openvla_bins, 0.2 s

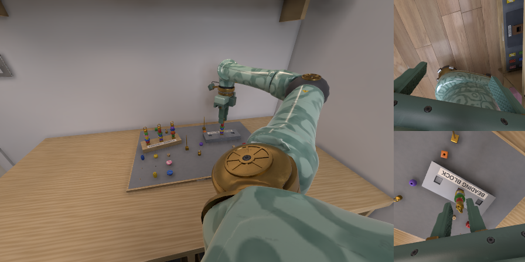R 120 -54 697, -1 85 53, 58 -43 69, 25. L -301 680 239, 0 85 53, 28 -50 82, 110. Base. Head -74 32. Camera 1286, 0 -85 -53

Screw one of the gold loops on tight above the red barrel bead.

129 127 128 128 60 84 58 128 128 128 128 128 128 255 128 128 128 128 128
